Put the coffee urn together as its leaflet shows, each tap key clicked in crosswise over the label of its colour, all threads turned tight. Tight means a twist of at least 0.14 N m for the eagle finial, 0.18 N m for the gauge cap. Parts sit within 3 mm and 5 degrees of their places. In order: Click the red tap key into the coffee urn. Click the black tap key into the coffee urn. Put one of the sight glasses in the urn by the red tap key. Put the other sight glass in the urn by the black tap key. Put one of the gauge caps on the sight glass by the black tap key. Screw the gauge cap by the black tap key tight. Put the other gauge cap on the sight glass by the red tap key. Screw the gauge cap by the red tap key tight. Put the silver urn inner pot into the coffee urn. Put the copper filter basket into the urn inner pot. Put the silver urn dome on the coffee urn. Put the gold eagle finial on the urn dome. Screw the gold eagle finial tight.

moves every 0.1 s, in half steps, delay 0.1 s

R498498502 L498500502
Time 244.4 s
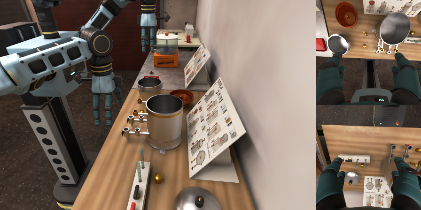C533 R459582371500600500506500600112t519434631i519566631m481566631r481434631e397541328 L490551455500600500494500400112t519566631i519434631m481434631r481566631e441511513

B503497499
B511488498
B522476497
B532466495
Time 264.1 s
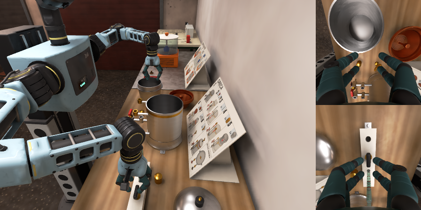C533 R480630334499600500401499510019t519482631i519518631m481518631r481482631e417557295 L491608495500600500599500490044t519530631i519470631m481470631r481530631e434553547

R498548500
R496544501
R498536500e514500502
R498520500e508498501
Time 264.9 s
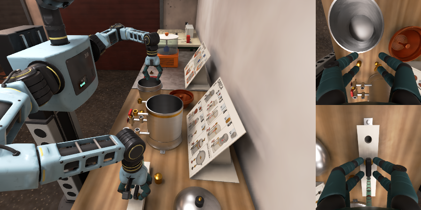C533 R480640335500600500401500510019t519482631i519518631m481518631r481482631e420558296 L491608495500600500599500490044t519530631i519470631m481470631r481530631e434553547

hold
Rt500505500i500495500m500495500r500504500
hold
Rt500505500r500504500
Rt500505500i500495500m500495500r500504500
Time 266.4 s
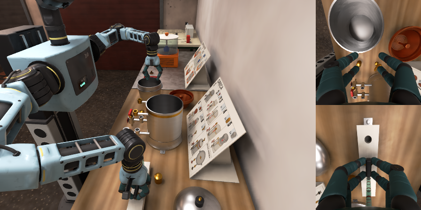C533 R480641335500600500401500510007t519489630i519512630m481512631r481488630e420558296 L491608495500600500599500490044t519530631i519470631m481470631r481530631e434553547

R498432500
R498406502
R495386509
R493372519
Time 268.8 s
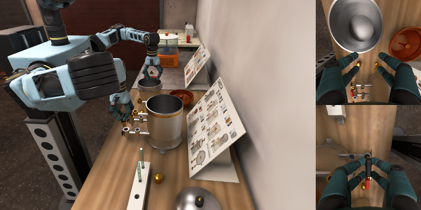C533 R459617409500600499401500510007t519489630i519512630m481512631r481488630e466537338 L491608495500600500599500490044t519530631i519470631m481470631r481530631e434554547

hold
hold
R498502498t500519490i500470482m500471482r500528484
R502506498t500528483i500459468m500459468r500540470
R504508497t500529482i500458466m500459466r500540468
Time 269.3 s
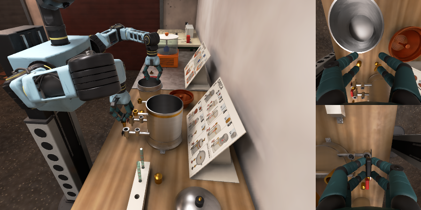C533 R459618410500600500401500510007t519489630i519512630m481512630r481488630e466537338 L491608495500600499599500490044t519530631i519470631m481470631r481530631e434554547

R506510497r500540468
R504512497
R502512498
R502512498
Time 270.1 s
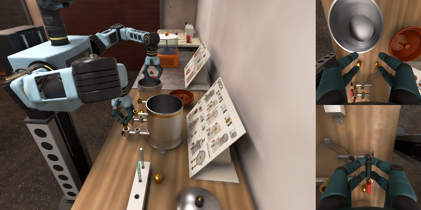C533 R460622409500600500401500510006t519490630i519512630m481511630r481489630e467540338 L491608495500600499599500490044t519530631i519470631m481470631r481530631e434554547

R498512498
R498512498
R498512498
R498514498
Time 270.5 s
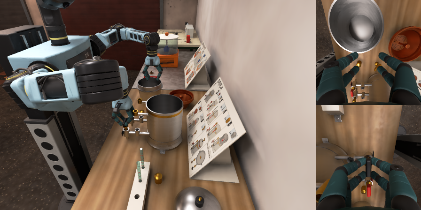C533 R460624409500600500401500510006t519490630i519512630m481511630r481489630e467541339 L491608495500600499599500490044t519530631i519470631m481470631r481530631e434554547

R498514498
R498514498
R498512498
R498512498
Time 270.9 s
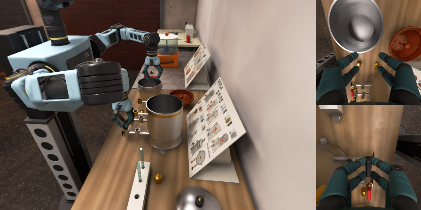C533 R460627409500600500401500510006t519490630i519512630m481511630r481489630e468542339 L491608495500600499599500490044t519530631i519470631m481470631r481530631e434554547

R498512498
R498512498
hold
hold
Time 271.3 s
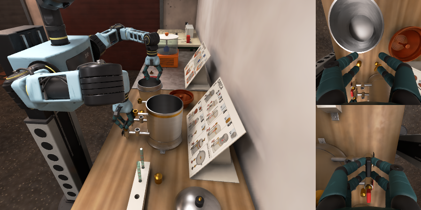C533 R460629409500600500401500510006t519490630i519511630m481511630r481489630e468543340 L491608495500600499599500490044t519530631i519470631m481470631r481530631e434554547

hold
R497500496
R497496496
R497494496
hold
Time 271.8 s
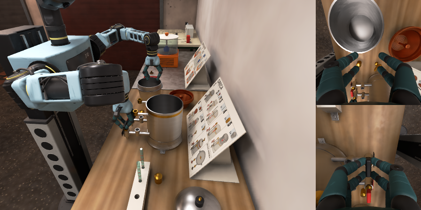C533 R460629410500600500401500510006t519489630i519511630m481511630r481489630e468543340 L491608495500600499599500490044t519530631i519470631m481470631r481530631e434554547

hold
hold
R498498498t500515493i500476487m500476487r500524487
Rt500501500i500501500m500501500r500501500
R498500498t500498500i500502500m500502500r500498500
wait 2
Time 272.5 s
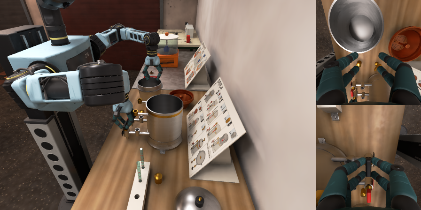C533 R460628409500600500401500510010t519488631i519514631m481513631r481487631e468543340 L491608495500600499599500490044t519530631i519470631m481470631r481530631e434554547

hold
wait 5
R495482497t500498499i500502499m500502499r500498499
R493464497
R482452499m500502500
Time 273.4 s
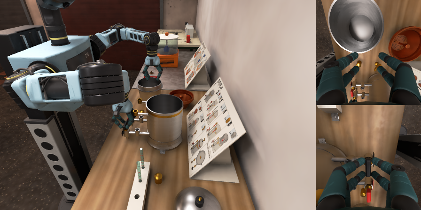C533 R460627409500600500401500510013t519486630i519515630m481514630r481485630e468543340 L491608495500600499599500490044t519530631i519470631m481470631r481530631e434554547

R472450501i500501500e489468498
R473444499t500499501i500501501m500501501r500499501
R485434494t500498501i500501501m500502501
R503418483t500498501i500501501r500498501
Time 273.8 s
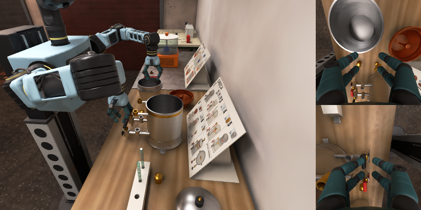C533 R456618409500600500401500510016t519484630i519516630m481516630r481484630e466538339 L491608495500600499599500490044t519530631i519470631m481470631r481530631e434554547

R517408467i500501501r500499501
R532420448t500499501
R545442429
R558478411
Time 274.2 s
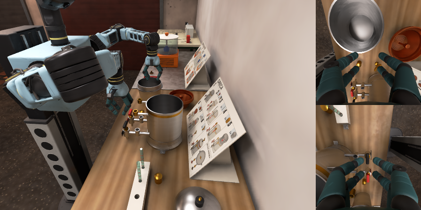C533 R460604404500600500401500510019t519482631i519518631m481517631r481482631e460533331 L491608495500600499599500490044t519530631i519470631m481470631r481530631e434554547

R568506397500500500500
R570530388
R570542387
R567546393
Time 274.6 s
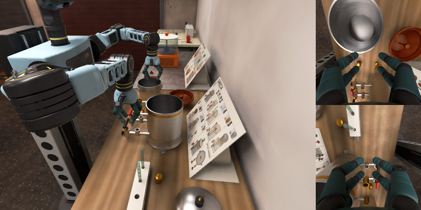C533 R471605387500600501401500510019t519482631i519518631m481517631r481482631e451538316 L491608495500600499599500490044t519530631i519470631m481470631r481530631e434554547

R562546402e456534455
R551538420e466520469
R538528439
R522516462
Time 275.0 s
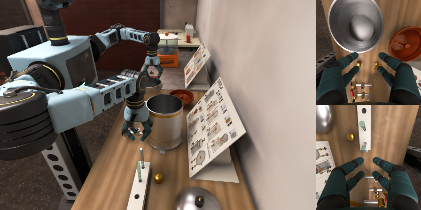C533 R482612372500600501401499510019t519482631i519518631m481517631r481482631e443544307 L491608495500600499599500490044t519530631i519470631m481470631r481530631e434554547

hold
hold
hold
R498500500500500500500
hold
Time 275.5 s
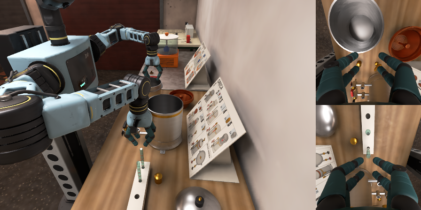C533 R484613368500600500401500510019t519482631i519518631m481517631r481482631e441545306 L491608495500600500599500490044t519530631i519470631m481470631r481530631e434554547

R498510500
R498528502
R498542502
R498548502
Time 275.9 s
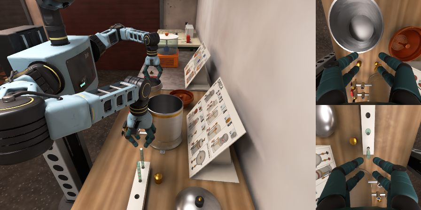C533 R484616369500600500401500510019t519482631i519518631m481517631r481482631e442546306 L491608495500600500599500490044t519530631i519470631m481470631r481530631e434554547

R498538500
hold
hold
hold
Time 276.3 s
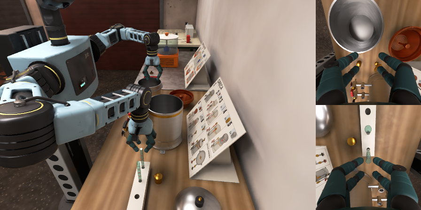C533 R484622369500600501401500510019t519482631i519518631m481517631r481482631e443548307 L491608495500600500599500490044t519530631i519470631m481470631r481530631e434554547

R498500498
hold
Rt500505500i500495500m500496500r500505500
hold
Rt500505500i500495500r500505500
Rt500505500i500495500m500496500r500505500
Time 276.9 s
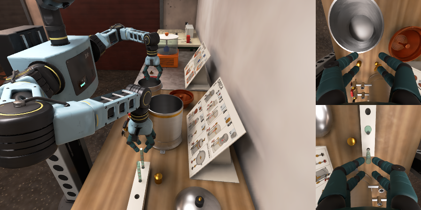C533 R484622369500600501401500510013t519486631i519515631m481515631r481485631e443548306 L491608495500600500599500490044t519530631i519470631m481470631r481530631e434554547

Rt500505500i500495500m500496500r500505500
Rt500500499i500500499m500496500r500505500
Rt500499499i500500499m500496500r500505500
R498500500500498500500m500496500r500505500
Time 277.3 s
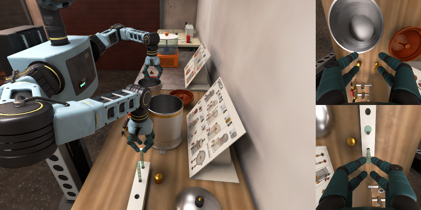C533 R484622369500600501401500510009t519488632i519513632m481511631r481491631e443548306 L491608495500600500599500490044t519530631i519470631m481470631r481530631e434554547

Rm500496501
Rm500496500
Rt500503499i500496498m500497498r500504498
Rt500507498i500490496m500491495r500510495
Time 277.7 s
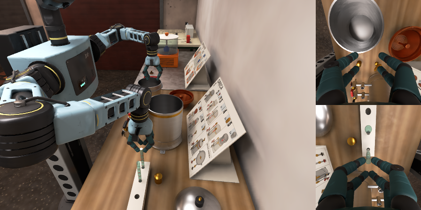C533 R484622369500600501400500509011t519487631i519514631m481508632r481494632e443548307 L491608495500600500599500490044t519530631i519470631m481470631r481530631e434554547

Rt500510496i500484493m500486492r500516491
Ri500484493m500485492
Rt500509496r500516492
Rr500515492
R498496498t500509496
R498476498
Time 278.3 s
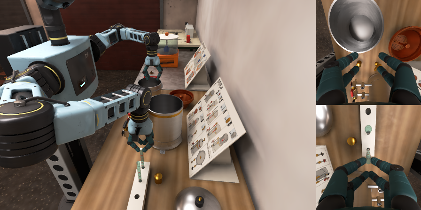C533 R484622369500600501400500509007t519489630i519512630m481506630r481495630e443548307 L491608495500600500599500490044t519530631i519470631m481470631r481530631e434554547

R498454498
R498428502
R497412507
R496396521
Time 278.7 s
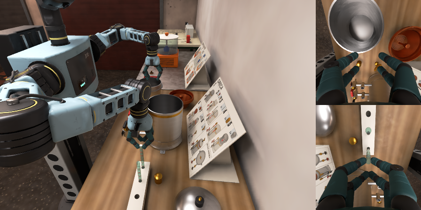C533 R484616369500600501400500509007t519489630i519512630m481506630r481495630e442546306 L491608495500600500599500490044t519530631i519470631m481470631r481530631e434554547

R494388538e512446524
R492388560e527440538
R491394577498500500500
R489404589
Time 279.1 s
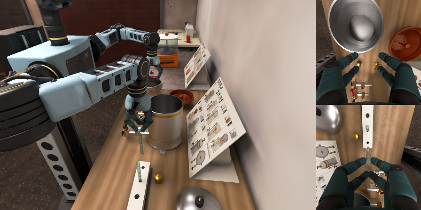C533 R483598374500600500400500509007t519489630i519512630m481506630r481495630e443538309 L491608495500600500599500490044t519530631i519470631m481470631r481530631e434554547

R488412597
R488420606
R486426610
R485432614
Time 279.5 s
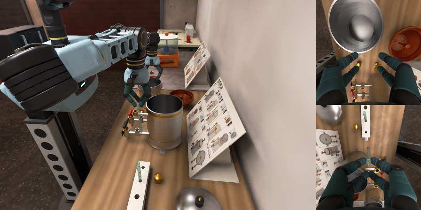C533 R482582390500600499400500509006t519489630i519512630m481506630r481495630e451529320 L491608495500600500599500490044t519530631i519470631m481470631r481530631e434554547

R485438614
R484442618e528456603
R484448618e521460608
R484456620
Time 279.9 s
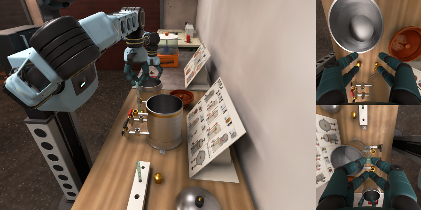C533 R479571410500600499400500509006t519489630i519512630m481506630r481495630e457521337 L491608495500600500599500490044t519530631i519470631m481470631r481530631e434554547

R486468616
R489490601
R492512581
R493532554
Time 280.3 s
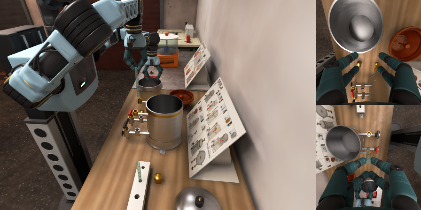C533 R477565430500600499400500509006t519489630i519512630m481506630r481495630e460516356 L491608495500600500599500490044t519530631i519470631m481470631r481530631e434554547

R495540529
R498530511
R498516502
hold
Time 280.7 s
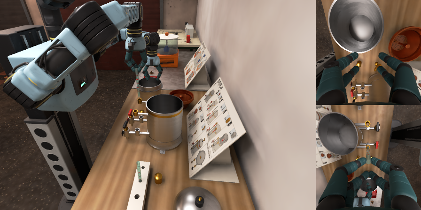C533 R476571437500600499400500509006t519489630i519512630m481506630r481495630e461518362 L491608495500600500599500490044t519530631i519470631m481470631r481530631e434553547

hold
hold
hold
R499510496
R502522498
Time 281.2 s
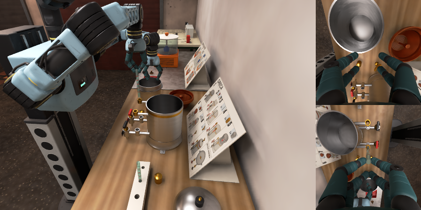C533 R476571438500600500400500509006t519489630i519512630m481506630r481495630e461518363 L491608495500600499599500490044t519530631i519470631m481470631r481530631e434554547

R502532498500500502500
R500536498
R498546498
R498562498
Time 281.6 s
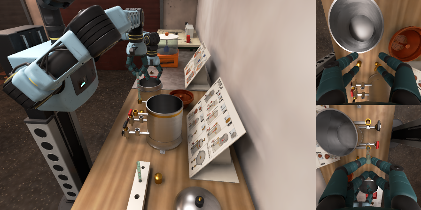C533 R477576438499600500400499509006t519489630i519512630m481506630r481495630e463520362 L491608495500600499599500490044t519530631i519470631m481470631r481530631e434554547

R498578498
R498588498
R498590498
R497584496
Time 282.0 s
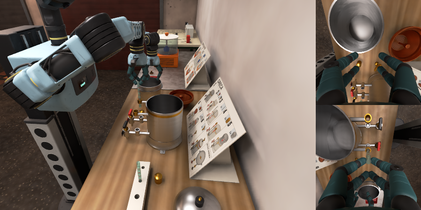C533 R477588438499600500400499509006t519489630i519512630m481506630r481495630e465524363 L491608495500600499599500490044t519530631i519470631m481470631r481530631e434554547

R497566496
R497548496
R496536499
R498530498
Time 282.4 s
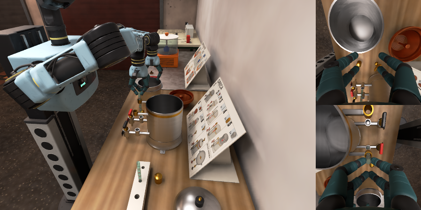C533 R477601438499600500400499509006t519489630i519512630m481506630r481495630e467528364 L491608495500600499599500490044t519530631i519470631m481470631r481530631e434554547

R498520498
hold
hold
hold
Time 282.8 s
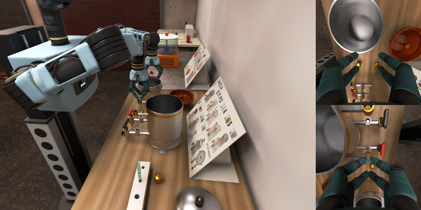C533 R477605438499600500400499509006t519489630i519512630m481506630r481495630e468530364 L491608495500600499599500490044t519530631i519470631m481470631r481530631e434554547

Rt500505498i500492497m500493496r500508496
Rt500501500i500499500m500499500r500499500
Rt500498500i500502500m500502500r500498500
Rt500496500i500504500m500504500r500496500
Rt500495500i500504500m500505500r500496500
hold
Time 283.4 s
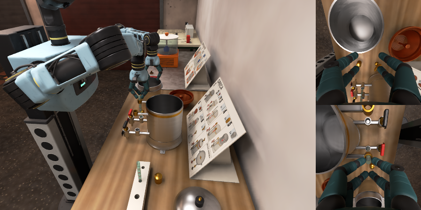C533 R477605438499600500400499509011t519487630i519514631m481509630r481493631e468530364 L491608495500600499599500490044t519530631i519470631m481470631r481530631e434554547

Rt500499500i500501500m500506500r500492500
hold
R498486498t500499500i500501500m500505500r500493500
R498464498
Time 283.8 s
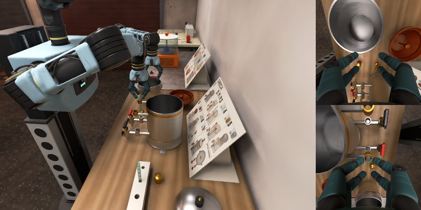C533 R477605438499600500400499509017t519484631i519517631m481515630r481486631e468530364 L491608495500600499599500490044t519530631i519470631m481470631r481530631e434554547

R498444490
R500436474
R501444447
R502460416
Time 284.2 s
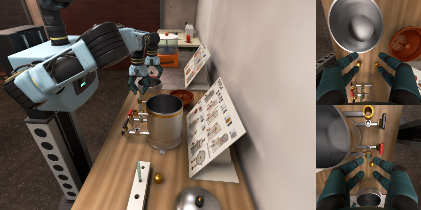C533 R477597436499600500400499509019t519482631i519518631m481517631r481482631e467527362 L491608495500600499599500490044t519530631i519470631m481470631r481530631e434554547

R504482392
R505502375e471498389
R506518367
R505528365
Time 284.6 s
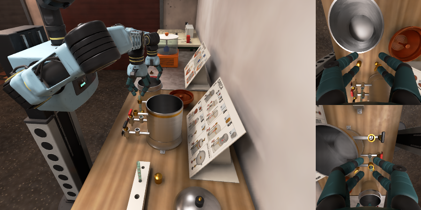C533 R478593421499600500400499509019t519482631i519518631m481518631r481482631e463525346 L491608495500600499599500490044t519530631i519470631m481470631r481530631e434554547

R505534365
R503540366
R503544366
R504546367498500498500
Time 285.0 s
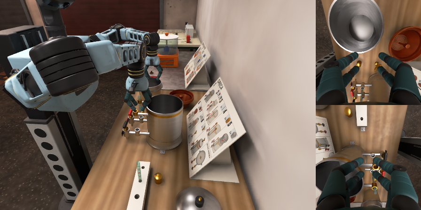C533 R480598398499600501400499509019t519482631i519518631m481518631r481482631e456529326 L491608495500600499599500490044t519530631i519470631m481470631r481530631e434554547

R504546367
R504544367e421544418
R504544371e418544427
R503542378e420544439
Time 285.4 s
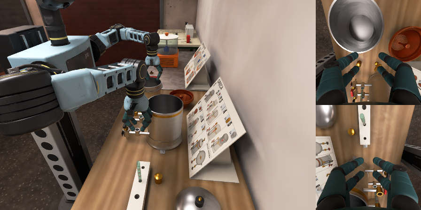C533 R481606376500600501400500509019t519482631i519518631m481518631r481482631e444537310 L491608495500600499599500490044t519530631i519470631m481470631r481530631e434554547

R504536394498502500500e433540455
R502528416
R500520443
hold
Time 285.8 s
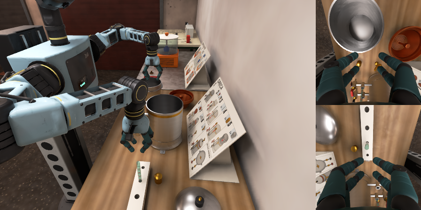C533 R482612357500600501401500510019t519482631i519518631m481518631r481482631e431544301 L491608495500600499599500490044t519530631i519470631m481470631r481530631e434554547

hold
hold
hold
hold
hold
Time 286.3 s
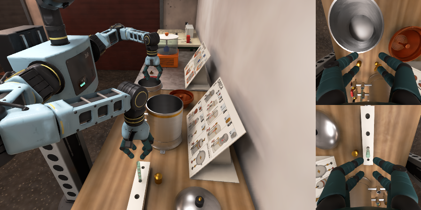C533 R482613354500600500401500510019t519482631i519518631m481518631r481482631e429546300 L491608495500600500599500490044t519530631i519470631m481470631r481530631e434553547

hold
R500498500
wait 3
R498518500
R498538500502498498500
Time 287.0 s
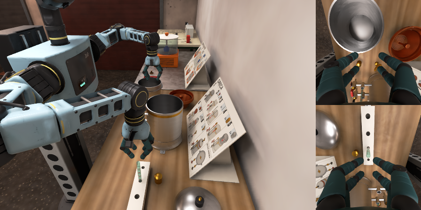C533 R482613354500600500401500510019t519482631i519518631m481518631r481482631e429545300 L491608495500600500599500490044t519530631i519470631m481470631r481530631e434553547

R498550500
R498546500
R498530500
hold
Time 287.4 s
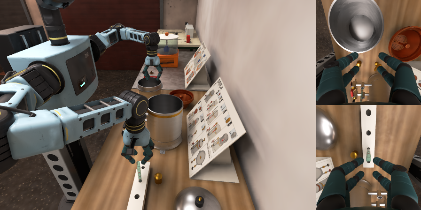C533 R482621354500600501400500509019t519482631i519518631m481518631r481482631e430547300 L491608495500600500599500490044t519530631i519470631m481470631r481530631e434553547

hold
hold
Rt500504500i500496500m500496500r500505500
hold
Ri500496500
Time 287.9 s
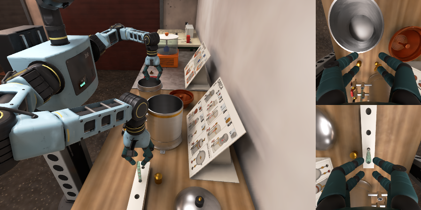C533 R482622354501600501400500509016t519484631i519516631m481516631r481484631e431548300 L491608495500600500599500490044t519530631i519470631m481470631r481530631e434554547

Rt500504500i500496500m500496500r500505500
Ri500496500m500496500r500505500
Rt500504500i500495500
Rt500499500i500501500m500496500r500505500
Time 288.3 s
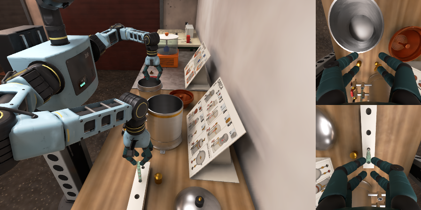C533 R482622354501600501400500509009t519488631i519513631m481512631r481490631e431548300 L491608495500600500599500490044t519530631i519470631m481470631r481530631e434553547

R498500498m500496500r500505500
Rr500505500
Rt500499500m500496500
Rm500496500
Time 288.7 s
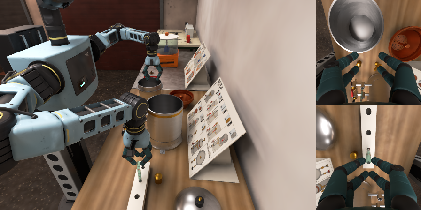C533 R482622354501600501400500509011t519486631i519514631m481508631r481494631e431548300 L491608495500600500599500490044t519530631i519470631m481470631r481530631e434553547

Rt500503499i500495498m500496498r500505498
Rt500507497i500488495m500491495r500511494
Rt500504500i500495500m500497500r500502499
Rt500502499i500496499m500494498r500506497
Rt500506498i500490496m500488495r500512495
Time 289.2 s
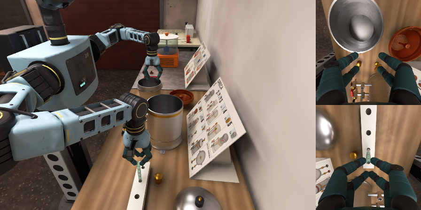C533 R482622354501600501400500509008t519488630i519512631m481507631r481495631e431548300 L491608495500600500599500490044t519530631i519470631m481470631r481530631e434553547

Rt500510495i500484492m500483491r500517491
Ri500485493
Rr500517491
hold
R498496500
R498476500
